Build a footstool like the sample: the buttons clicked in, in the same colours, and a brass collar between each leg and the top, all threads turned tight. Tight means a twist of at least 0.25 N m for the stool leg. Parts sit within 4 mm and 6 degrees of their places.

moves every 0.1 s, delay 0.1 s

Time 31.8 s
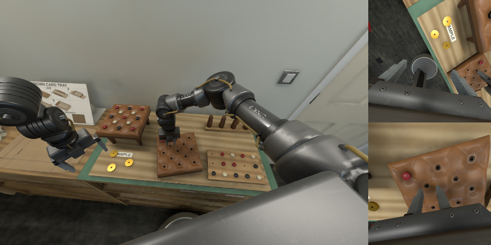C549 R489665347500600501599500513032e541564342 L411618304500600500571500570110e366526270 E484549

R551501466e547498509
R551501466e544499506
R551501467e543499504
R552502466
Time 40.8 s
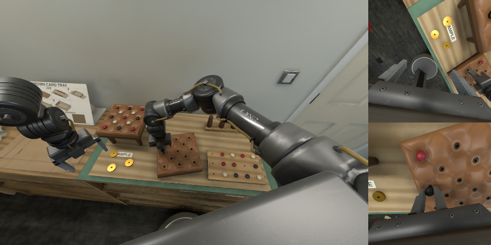C549 R473666339500600500599500512022e526566336 L412619304500600500571500570110e366526270 E484549

R501506500
R501506499
R500506500
R500506500
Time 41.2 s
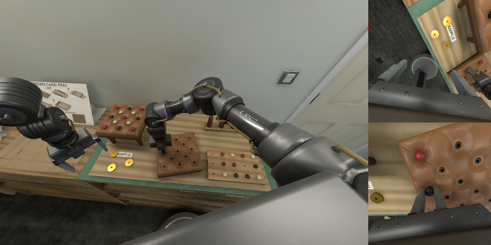C549 R473668339500600500599500513022e525568336 L411619304500600500571500570110e366526270 E484549

R500505500
R500506501
R500506501
R500506501
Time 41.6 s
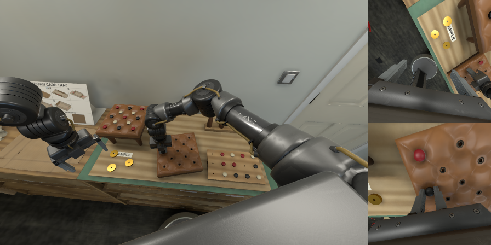C549 R473670339500600500599500513022e525569336 L411619304500600500571500570110e366526270 E484549

R500506501
R500507501
R500507501
R500509501
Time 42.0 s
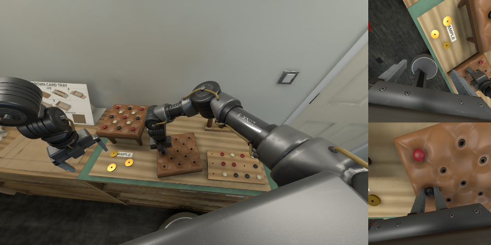C549 R473671340501600500599499513022e524570336 L411618304500600500571500570110e366526271 E484549

R500511501
R500513501
R500501501500500501500
hold
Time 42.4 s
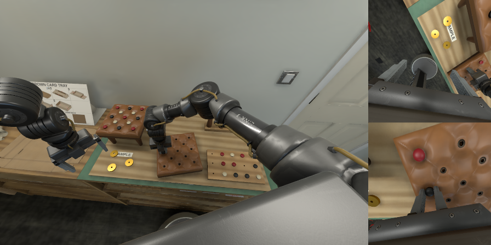C549 R473671340501600501599499513022e523570336 L411619304500600500571500570110e366526271 E484549

R500501502
hold
hold
hold
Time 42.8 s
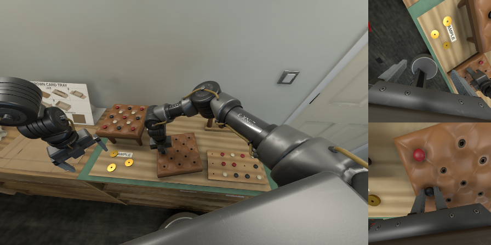C549 R473671340500600500599500513022e524570335 L411618304500600500571500570110e366526271 E484549

R500502501
R500504501
R500506501
R500508501
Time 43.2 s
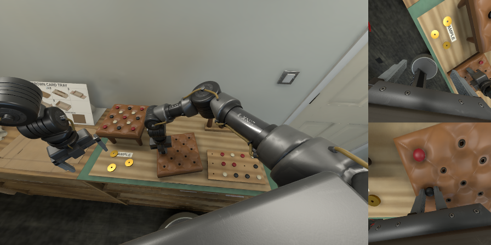C549 R473671340501600500599499513022e524570335 L411618304500600500571500570110e366526271 E484549

R500510501
R500512501
R500514501
R500516501
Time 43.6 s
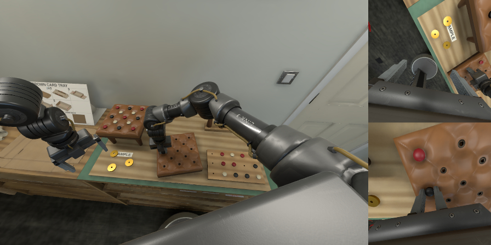C549 R473671340502600501599498513022e523571335 L411619304500600500571500570110e366526271 E484549

R500518501
R500520501
R500502502499500502500
hold
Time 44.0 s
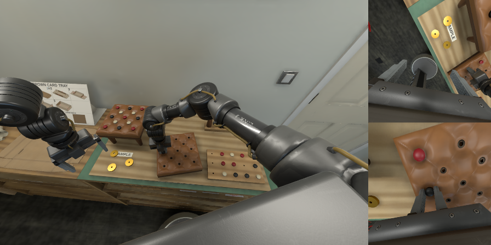C549 R473671340502600501599497513022e522571335 L411619304500600500571500570110e366526272 E484549

hold
hold
hold
hold
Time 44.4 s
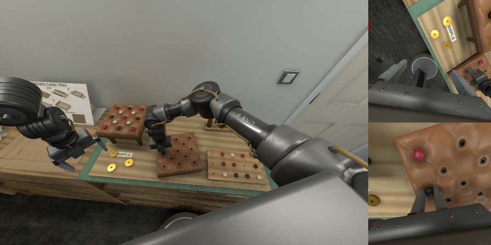C549 R473671340501600500599499513021e524570335 L411618304500600500571500570110e366526271 E484549

R500500500
R500500500499500500500
hold
hold
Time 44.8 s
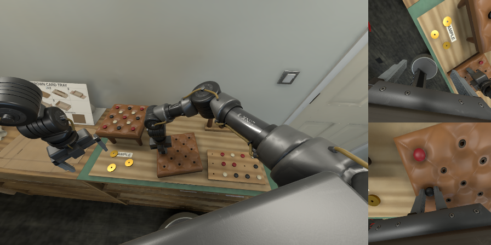C549 R473671339501600499599499513022e524570335 L412618304500600500571500570110e366526270 E484549

R500500500501500500510
hold
hold
R502501501
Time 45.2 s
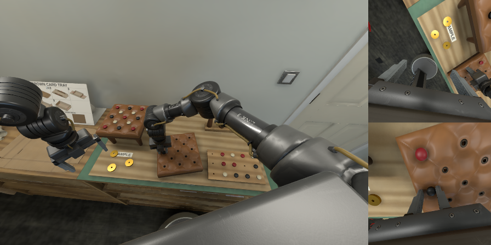C549 R473671339501600500599499513031e524570335 L412619304500600500571500570110e367526270 E484549

R502497501
R502488501500501501500
R502480500500501501468
R501477499
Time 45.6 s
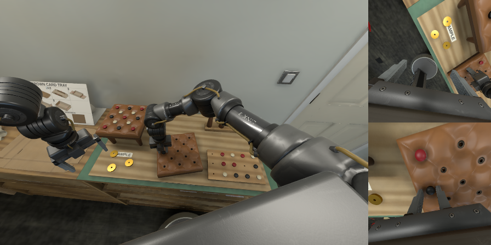C549 R473667339500600500599500512029e526568336 L411619304500600500571500570110e366526270 E484549

R500483499
R499495499
R500506500
hold
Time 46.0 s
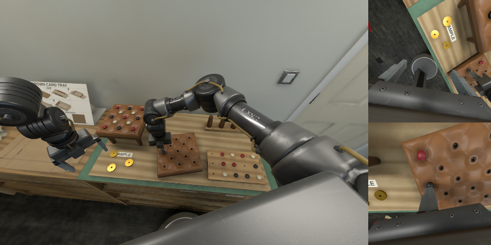C549 R473664339500600500599500512000e526566337 L412619304500600500571500570110e366526270 E484549

hold
hold
hold
hold
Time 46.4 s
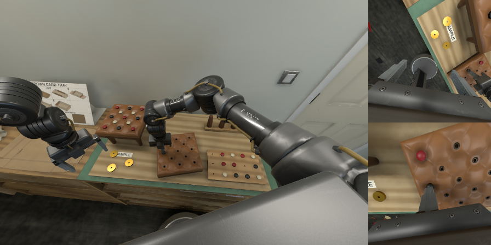C549 R473664339500600500599500512000e526566337 L411619304500600500571500570110e366526270 E484549

R500502499
R500504500
R500506500
R500506500
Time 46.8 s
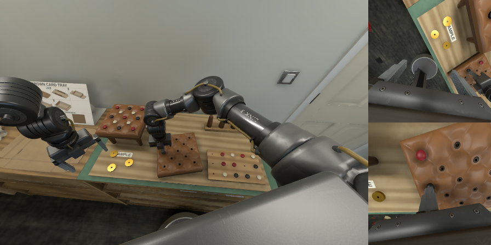C549 R473666339500600500599500512000e526567336 L412619304500600500571500570110e366526270 E484549

R500506499
R500505500
R500505500
R501505500
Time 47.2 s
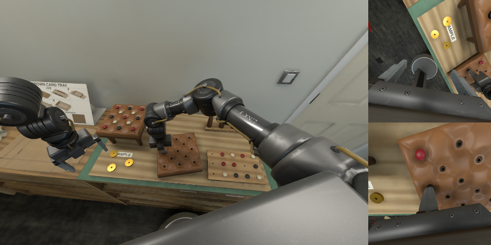C549 R473668339500600500599500512000e526569336 L412619304500600500571500570110e366526270 E484549

R501506500
R501506500
R500507500
R500509500
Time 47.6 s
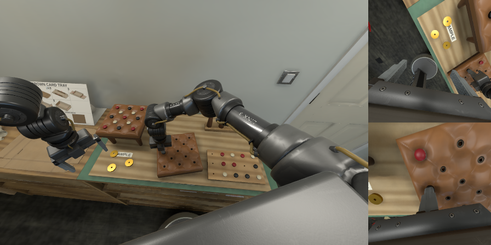C549 R473669340500600500599500512000e525570336 L411618304500600500571500570110e366526271 E484549

R500511500
R500513500
R500515500
R500517500
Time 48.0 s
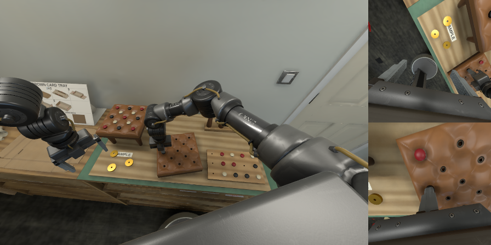C549 R472669340500600500599500512000e524570337 L411618304500600500571500570110e366526271 E484549

R500520500
R501522500
R500502502
hold
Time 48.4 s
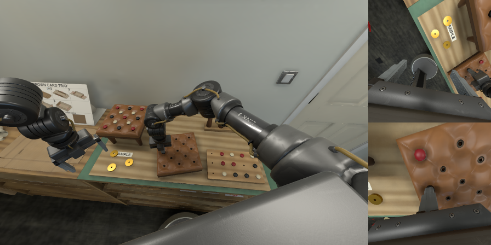C549 R472669340500600500599500512000e524570337 L411618304500600500571500570110e366526272 E484549

R499502502
hold
hold
hold
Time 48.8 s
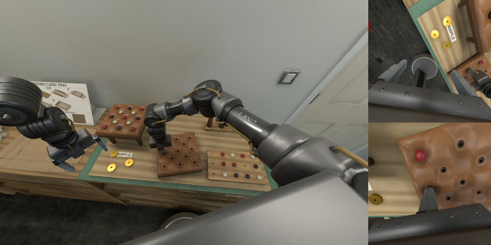C549 R472669340500600500599500512000e525570336 L411618304500600500571500570110e366526271 E484549

R501487499
R505473497
R520474493
R539488486500500500532
